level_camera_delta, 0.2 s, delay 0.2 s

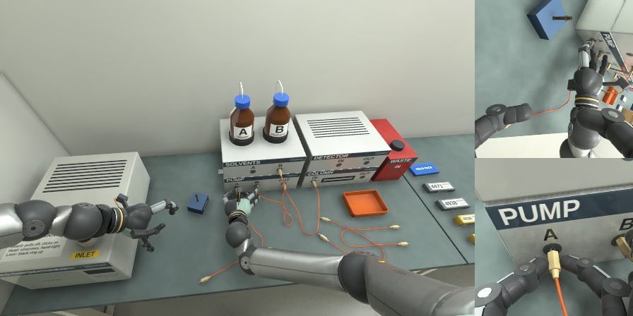R 1 749 484, -1 41 91, 100 0 1, 9, tips 0 -14 144, 23 78 145, 0 13 147, -23 86 142. L -200 617 306, 56 73 39, 60 -68 43, 40, tips 0 30 129, 23 -103 129, 0 -28 131, -23 -102 129. Base. Camera 798, 0 75 66, 100 0 0

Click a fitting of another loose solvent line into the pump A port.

R504501483500500500506t500497500i500511494m500503499r500507495 L500500500t500500500i500500500m500500500r500500500 B500500500
